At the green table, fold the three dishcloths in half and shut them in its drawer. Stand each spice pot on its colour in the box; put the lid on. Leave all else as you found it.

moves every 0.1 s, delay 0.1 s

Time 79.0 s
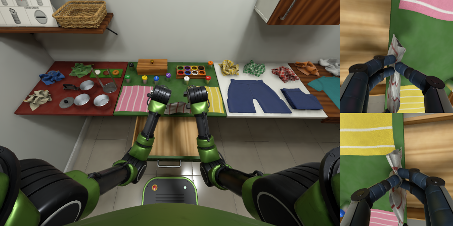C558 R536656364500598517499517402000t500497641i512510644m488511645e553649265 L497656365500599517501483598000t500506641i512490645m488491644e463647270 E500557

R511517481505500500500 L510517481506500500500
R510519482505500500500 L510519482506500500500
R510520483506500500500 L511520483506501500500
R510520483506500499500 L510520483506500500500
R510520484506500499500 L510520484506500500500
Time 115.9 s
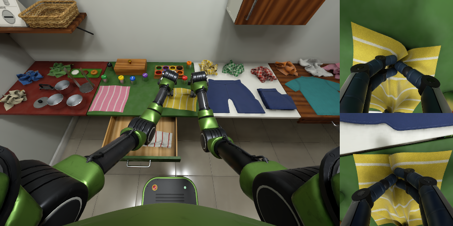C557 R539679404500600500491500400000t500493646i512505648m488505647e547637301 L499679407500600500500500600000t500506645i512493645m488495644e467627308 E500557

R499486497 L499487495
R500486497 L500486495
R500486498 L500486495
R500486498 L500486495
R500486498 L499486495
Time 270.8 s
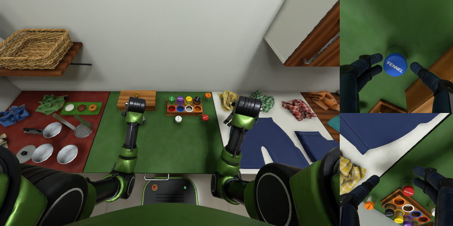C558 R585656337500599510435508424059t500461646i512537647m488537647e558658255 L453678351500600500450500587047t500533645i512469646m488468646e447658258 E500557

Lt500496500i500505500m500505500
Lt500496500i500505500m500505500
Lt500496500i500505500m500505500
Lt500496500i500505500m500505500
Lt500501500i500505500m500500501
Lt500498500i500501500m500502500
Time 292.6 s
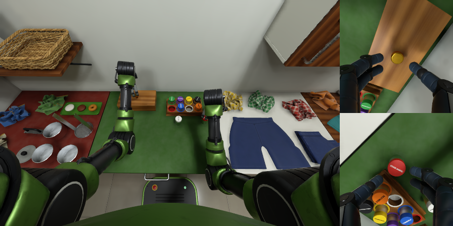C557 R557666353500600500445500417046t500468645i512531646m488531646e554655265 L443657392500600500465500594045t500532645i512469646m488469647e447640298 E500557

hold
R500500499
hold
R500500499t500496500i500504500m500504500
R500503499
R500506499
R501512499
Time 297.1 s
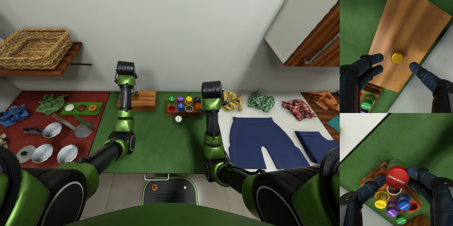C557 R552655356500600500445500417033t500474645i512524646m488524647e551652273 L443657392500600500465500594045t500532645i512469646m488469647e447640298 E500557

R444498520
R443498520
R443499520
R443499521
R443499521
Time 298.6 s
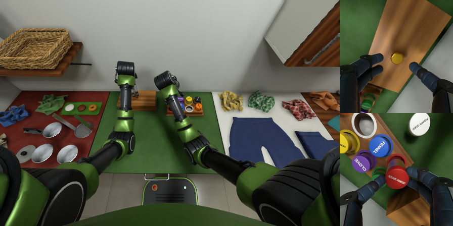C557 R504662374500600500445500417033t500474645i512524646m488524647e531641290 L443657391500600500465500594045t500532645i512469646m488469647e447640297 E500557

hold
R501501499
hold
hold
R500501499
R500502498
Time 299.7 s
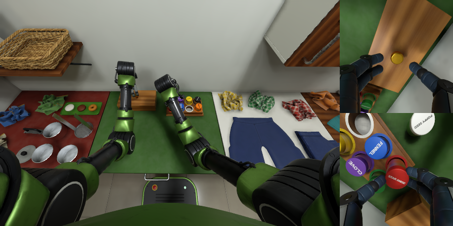C557 R504666374500600500445500417033t500474645i512524646m488524647e532642288 L443657391500600500465500594045t500532645i512469646m488469647e447640297 E500557

R501513499
R501512499
R500511499
R500509499
R500507499
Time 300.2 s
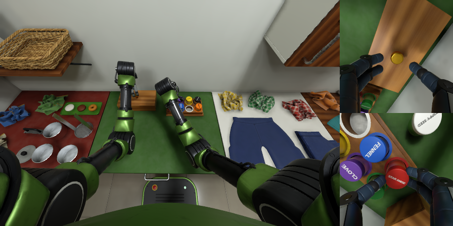C557 R504671374500600500445500417033t500474645i512524646m488524647e533643287 L443657391500600500465500594045t500532645i512469646m488469647e447640297 E500557

hold
R501502499
R501501499
hold
hold
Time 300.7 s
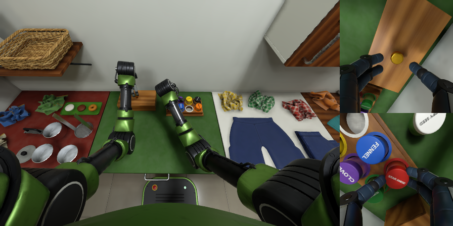C557 R504673374500600500445500417033t500474645i512524646m488524647e533644286 L443657391500600500465500594045t500532645i512469646m488469647e447640297 E500557

hold
Rt500506499i500495499m500494499
Rt500501500i500500501m500500501
Rt500499500i500502500m500502500
Rt500497500i500503500m500503500
Rt500496499i500504499m500504499
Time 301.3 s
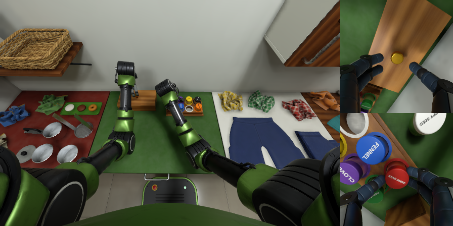C557 R504673374500600500445500417036t500473645i512526647m488526647e533644286 L443657391500600500465500594045t500532645i512469646m488469647e447640298 E500557

Rt500497500
Ri500503500m500504500
hold
Rt500499500
Ri500501500
Rt500499501
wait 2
R500495499
R500489499
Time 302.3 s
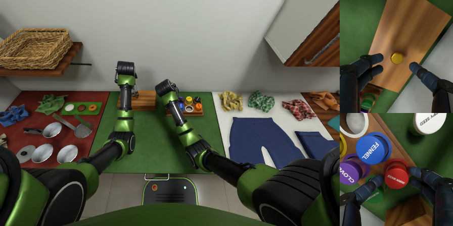C557 R504673374500600500445500417046t500468646i512531646m488531647e533644286 L443657391500600500465500594045t500532645i512469646m488469647e447640297 E500557

R500481499
R501475498
R503474495
R505476490500499500500
R509483481
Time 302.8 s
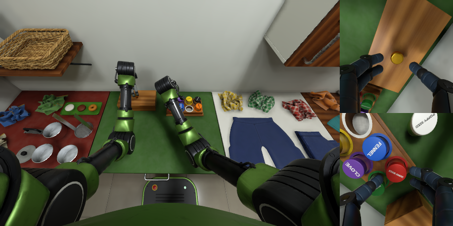C557 R504667374500600500445500417046t500468646i512531646m488531647e532643287 L443657391500600500465500594045t500532645i512469646m488469647e447640297 E500557

R512489473500498500500
R515494466500497500500
R517497462
R518498460500497500500
R517500461500497500500
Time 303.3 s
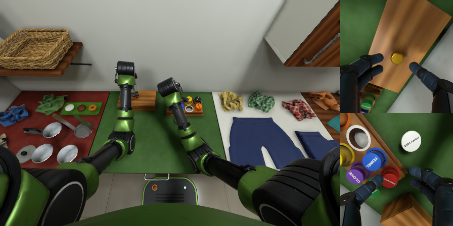C557 R508662364500600501447500415046t500468646i512531646m488531647e535647281 L443657391500600500465500594045t500532645i512469646m488469647e447640297 E500557

R515503465
R512507472499498500500
R508509481
R505510489
R503508495
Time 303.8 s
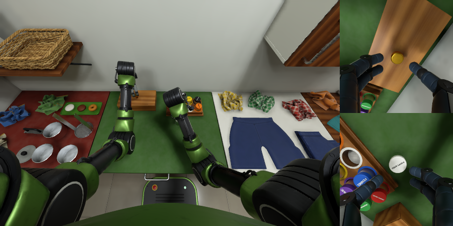C557 R513664353500600501450500414046t500468646i512531646m488531647e541652271 L443657392500600500465500594045t500532645i512469646m488469647e447640298 E500557

hold
hold
hold
hold
R500503499t500496500i500504500m500503500
R500506499
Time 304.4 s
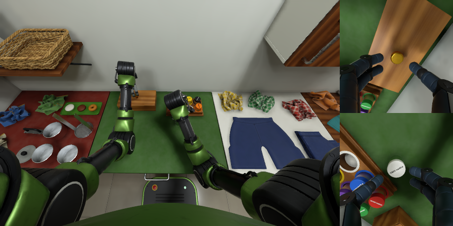C557 R514666351500600500450500413046t500468646i512531646m488531647e542653269 L443657392500600500465500594045t500532645i512469646m488469647e447640298 E500557

R501512499
R501516499
R501519500
R501520500
R501518500
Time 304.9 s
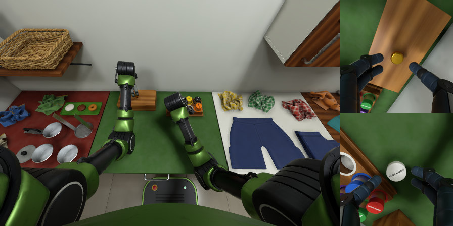C557 R515671351500600500450500413053t500464646i512534646m488534647e543653267 L443657392500600500465500594045t500532645i512469646m488469647e447640298 E500557

R501514499
R501509499
hold
hold
hold
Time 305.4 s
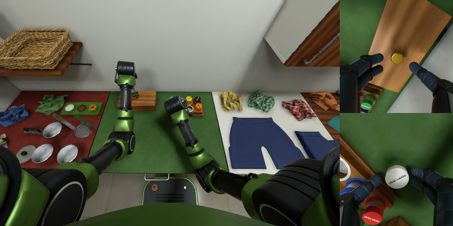C557 R515676351500600500450500413053t500464646i512534646m488534647e544654266 L443657392500600500465500594045t500532645i512469646m488469647e447640298 E500557

hold
Rt500505500i500495501m500495500
hold
Rt500505500i500495500m500495500
Rt500506500i500494500m500495500
Rt500506500i500494500m500495500
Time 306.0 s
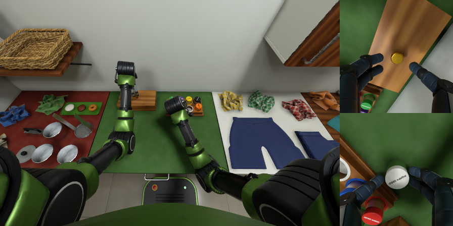C557 R515676351500600500450500413043t500469646i512530647m488529647e544654265 L443657392500600500465500594045t500532645i512469646m488469647e447640298 E500557

Rt500506500i500495500m500495500
Rt500506500i500494500m500495500
Rt500504499i500497499m500497499
Rt500508497i500493498m500494498
Rt500513495i500490497m500490497
Rt500514495i500489497
Rm500489497
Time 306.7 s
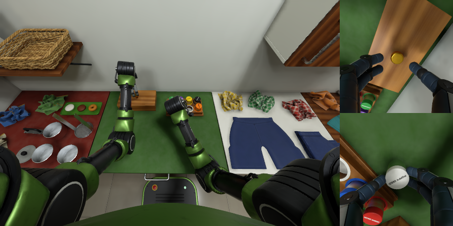C557 R515676351500600500450500413034t500474646i512525647m488525647e544654265 L443657392500600500465500594045t500532645i512469646m488469647e447640298 E500557

Ri500488497
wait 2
R500493499
R500486499
R500475499
R500467499
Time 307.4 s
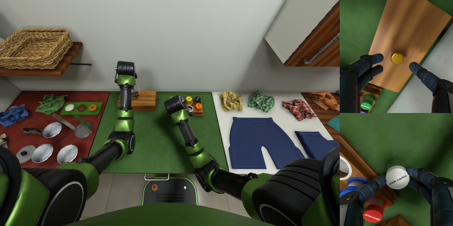C557 R515674351500600500450500413033t500475645i512525647m488525647e543654266 L443657392500600500465500594045t500532645i512469646m488469647e447640298 E500557

R501461499
R501460500
R505463504
R510468510
R518477520500501500500
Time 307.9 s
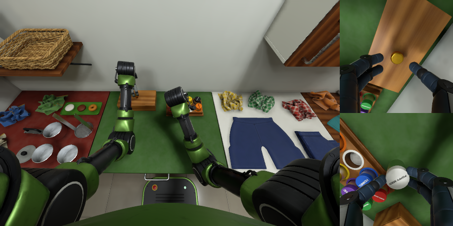C557 R515661351500600500450500413033t500475645i512525647m488525647e541652271 L443657392500600500465500594045t500532645i512469646m488469647e447640298 E500557

R526485529500502500500
R532492536500503500500
R535496540500503499500
R535499540500503500500
R533502537501503500500
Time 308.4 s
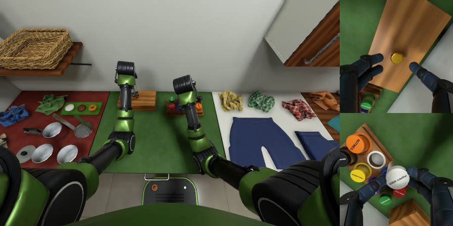C557 R526655364500600500447500415033t500475645i512525647m488525647e541648281 L443657392500600500465500594045t500532645i512469646m488469647e447640298 E500557

R526507529501503500500
R519511520
R511516511
R506518505
R502518501
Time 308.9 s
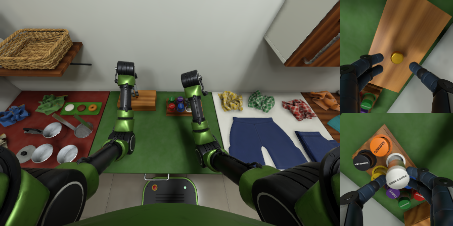C557 R534659374500600500445500416033t500475645i512525647m488525647e544646286 L443657391500600500465500594045t500532645i512469646m488469647e447640297 E500557

R501515500
hold
hold
hold
hold
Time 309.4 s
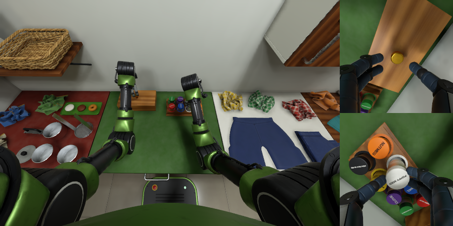C557 R534664374500600500445500416033t500475645i512525647m488525647e545647285 L443657391500600500465500594045t500532645i512469646m488469647e447640297 E500557

hold
R500501499
R500503498
R500505498
R500506499
R500508499
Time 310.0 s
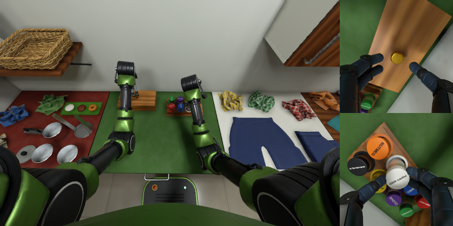C557 R534665374500600500445500417033t500475645i512525647m488525647e545647284 L443657391500600500465500594045t500532645i512469646m488469647e447640297 E500557

R500510499
R500511499
R500512499t500512497i500488496m500488497
R500512499
R500511499
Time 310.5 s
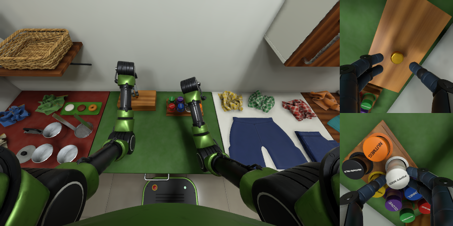C557 R534670374500600500445500416033t500475645i512525647m488525647e545648283 L443657391500600500465500594045t500532645i512469646m488469647e447640297 E500557

R500509499
R500507499
hold
R500503499
hold
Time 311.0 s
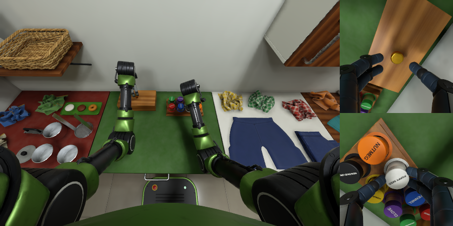C557 R534673374500600500445500417033t500475645i512524646m488525647e545649281 L443657391500600500465500594045t500532645i512469646m488469647e447640297 E500557

hold
R501499499
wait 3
Rt500510498i500492498m500492498
Rt500503499i500497499m500497499
Rt500499500i500501500m500501500
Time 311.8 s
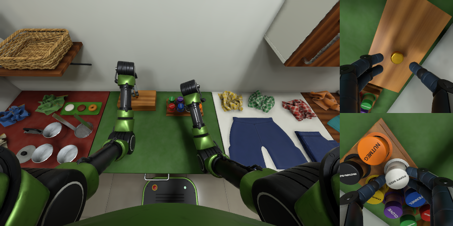C557 R534673374500600500445500417033t500474646i512524646m488525647e545649281 L443657391500600500465500594045t500532645i512469646m488469647e447640298 E500557

Rt500498500i500502500m500502500
Rt500497500i500503500m500503500
Rt500496500i500504500m500504500
Rt500496500i500504500m500504500
hold
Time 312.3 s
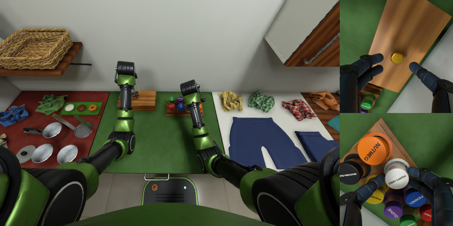C557 R534673374500600500445500417040t500471646i512528647m488528647e545649281 L443657391500600500465500594045t500532645i512469646m488469647e447640298 E500557

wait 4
R500495499 L500500499
R500489499 L501502500
R500481499 L501504501
R501475498 L501505501
R506474495 L501505501
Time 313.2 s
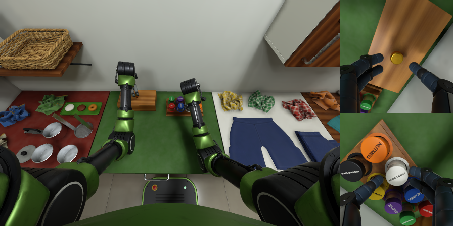C557 R534670374500600500445500416045t500468646i512530647m488531647e545648282 L443658392500600500465500594045t500532645i512469646m488469647e447640297 E500557

R512476491500501500500 L501506501
R523481485501502500500 L501506501
R532486478 L501506500
R540491473502502500500 L501506499
R545494469502503500500 L501506499
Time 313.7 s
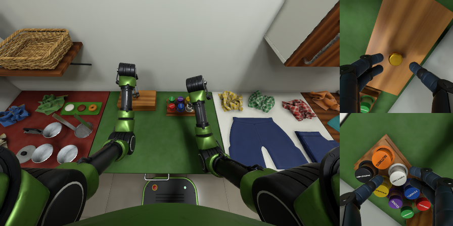C557 R541662370500600501444501417045t500468646i512530647m488531647e547649281 L443661392500600500465500594045t500532645i512469646m488469647e447640297 E500557

R547496468502503500500 L500506499
R548496467501503500500 L500506499
R548496468501503500500 L500506499
R548496467502503500500 L500507499
R548496467502503500500 L500507499
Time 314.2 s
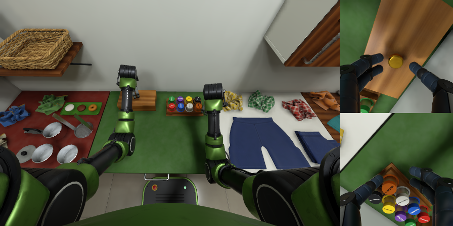C557 R559660358499600504440503420045t500468646i512530647m488531647e553653271 L443663393500600500465500594045t500532645i512469646m488469647e447641296 E500557

R548496467502503500500 L500506499
R548496467502503499500 L500506499
R547496468502503499500 L500506499
R540496473501503499500 L500505499
R532497478501503500500 L500504499
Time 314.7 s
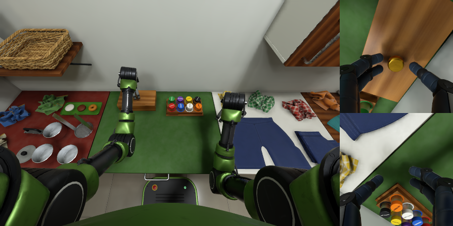C557 R578659346500600507437505422045t500468646i512530647m488531647e557656260 L443666393500600500465500594045t500532645i512469646m488469647e447642296 E500557

R520498486
R511499492
hold
hold
hold
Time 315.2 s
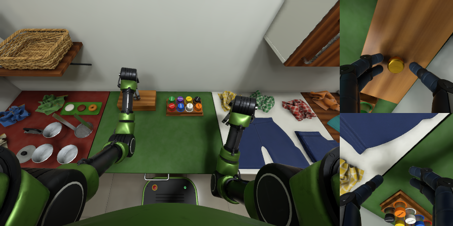C557 R585659341500600507436505424045t500468646i512530647m488531647e558656257 L443667393500600500465500594045t500532645i512469646m488469647e447642295 E500557

hold
Lt500496500i500505500m500505500
hold
Lt500496500m500505500
Lt500496500i500504500m500505500
Lt500496500i500504500m500505500
Lt500496500i500504500m500505500
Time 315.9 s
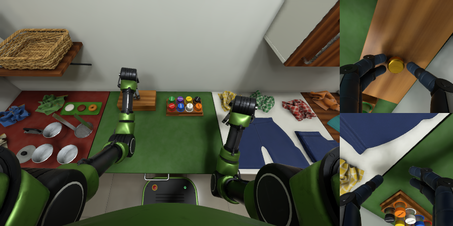C557 R585659341500600507436505424045t500468646i512530647m488531647e558656257 L443667393500600500465500594034t500526645i512475646m488476647e447642295 E500557

Lt500496500i500504500m500505500
Lt500496500i500504500m500505500
Lt500496500i500504500m500505500
Lt500496500i500504500m500501500
Lt500501500i500504500
Lt500496498i500502499m500505498
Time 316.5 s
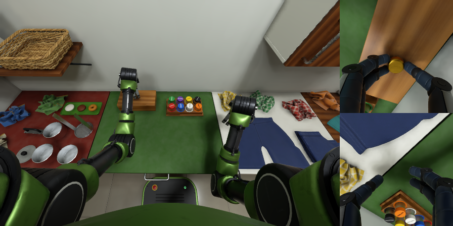C557 R585659341500600507436505424045t500468646i512530647m488531647e558656257 L443667393500600500465500594023t500521646i512481647m488481647e447642295 E500557

Lt500487495i500509497m500512496
Lt500483494i500512496m500515495
hold
Li500511496
Li500512496
Lt500484494
Lm500514495
Lt500483493i500513495
Lm500515495
Lt500482493
L500497499i500514495m500516494
L500495499
L500492499t500481492
L500488499t500480491i500516493m500517493
L500485499t500479491m500518493
L500481499
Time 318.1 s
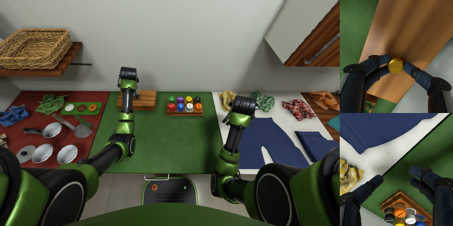C557 R585659341500600507436505424045t500468646i512530647m488531647e559656256 L443666392500600500465500594019t500519644i512482646m488483646e447642295 E500557

L500477499
L500475499
L500473499
L500473499
L499472499
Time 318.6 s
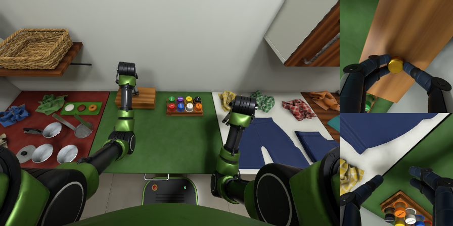C557 R585659341500600507436505424045t500468646i512530647m488531647e559656257 L443658392500600500465500594019t500519644i512482646m488483646e447640298 E500557

L499472499
L499471499
L500474499
L500477499
L500484499
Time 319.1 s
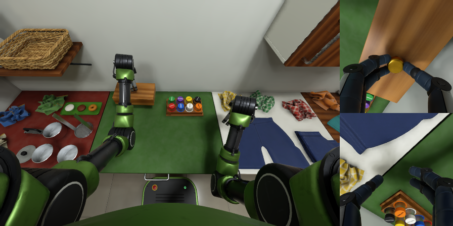C557 R585659341500600507436505424045t500468646i512530647m488531647e559656256 L443648393500600500465500594019t500519644i512482646m488483646e447637302 E500557

hold
L500494499
hold
hold
hold
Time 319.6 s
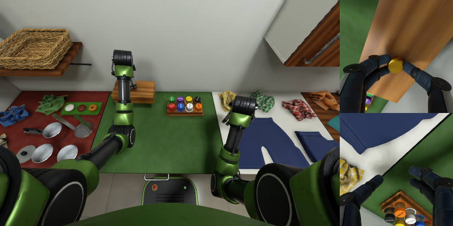C557 R585659341500600507436505424045t500468646i512530647m488531647e559656256 L443644393500600500465500594019t500519644i512482646m488483646e447636304 E500557

L503499498
L507499498
L515499497
L522498496
L529498495
L535498494
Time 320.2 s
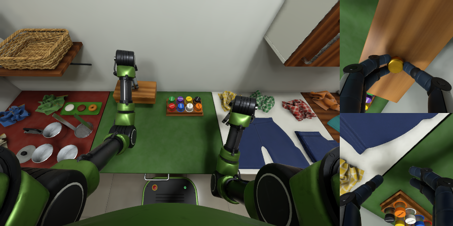C557 R585659341500600507436505424045t500468646i512530647m488531647e559656256 L447644392500600500465500594019t500519644i512482646m488483646e449636303 E500557

L538498494
L540498493
L539498494500499500500
L539498494
L539498494
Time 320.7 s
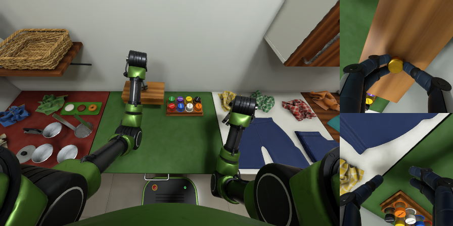C557 R585659341500600507436505424045t500468646i512530647m488531647e558656256 L461644390500600500465500594019t500519644i512482646m488483646e455636302 E500557

L540499493500500499500
L539499493
L539499493t500480492i500517493
L539498494
L539498494
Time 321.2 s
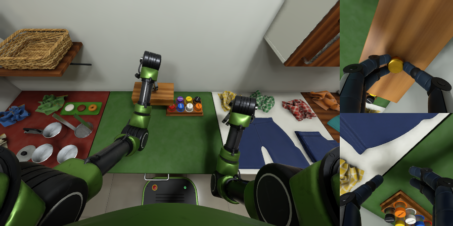C557 R585659341500600507436505424045t500468646i512530647m488531647e558656256 L476644388501600500465500594019t500519644i512483646m488483646e462635302 E500557

L539498494500499499500
L539498494
L539498493
L539498493
L539498493
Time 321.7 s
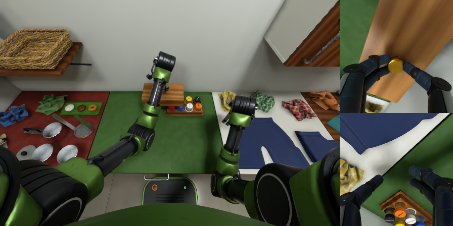C557 R585659341500600507436505424045t500468646i512530647m488531647e558656256 L492644386501600500464501593019t500519644i512483646m488483646e469633302 E500557

L539498494
L539498494
L539498494
L539499493
L539499493500499499500
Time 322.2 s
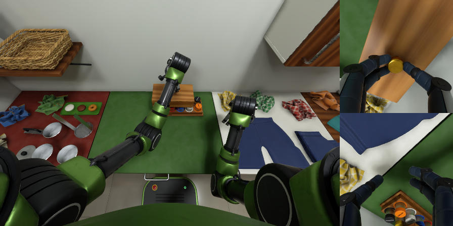C557 R585659341500600507436505424045t500468646i512530647m488531647e558656257 L507644384501600500464501593019t500519644i512483646m488483646e476630301 E500557

L537499494
L535500494
L529502495
L523505496
L515509497
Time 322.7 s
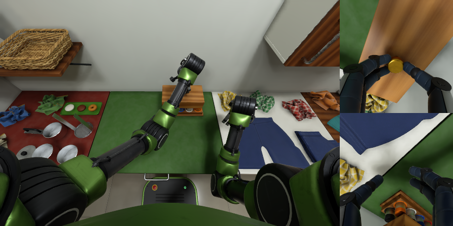C557 R585659341500600507436505424045t500468646i512530647m488531647e558656257 L521645382502600500463501593019t500519644i512483646m488483646e484626301 E500557

L509512497
L504515498
L501517498
L500516499
L500514499
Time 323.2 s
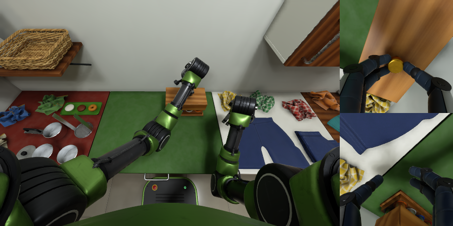C557 R584659341500600507436505424045t500468646i512530647m488531647e558656257 L526650382502600500463501593019t500519644i512483646m488483646e485627300 E500557

L499510499
L499507499
hold
hold
hold
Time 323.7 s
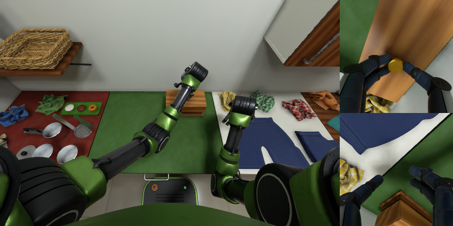C557 R584659341500600507436505424045t500468646i512530647m488531647e558656257 L526655382502600500463501593019t500519644i512483646m488483646e484628299 E500557

hold
hold
hold
L498498498
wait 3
L499500499
L499502499499500499500
L499503499t500481492i500518492
L499504499
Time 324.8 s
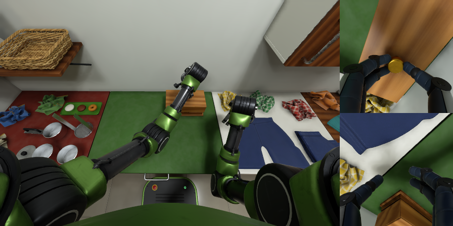C557 R584659341500600507436505424045t500468646i512530647m488531647e558656257 L526655382502600499463501593019t500519644i512483646m488483646e484628299 E500557

L499504499
L499504499
L499504499
L499504499
L499504499
